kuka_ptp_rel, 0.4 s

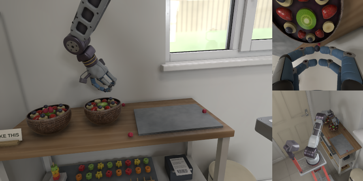R joints 45 61 67 -38 56 19, 632 -600 132, -34 -38 -86, 76 -65 -1, 11, tips 18 -14 130, 18 13 130, -18 9 129, -18 -9 129. Torso joints 523. Camera 559 118 329, -8 -95 -29, -99 10 -5

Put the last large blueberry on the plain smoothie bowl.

PTP_REL {A1 -2.01, A2 3.25, A3 -7.02, A4 1.78, A5 3.99, A6 -1.11}
GRIP(0.0)
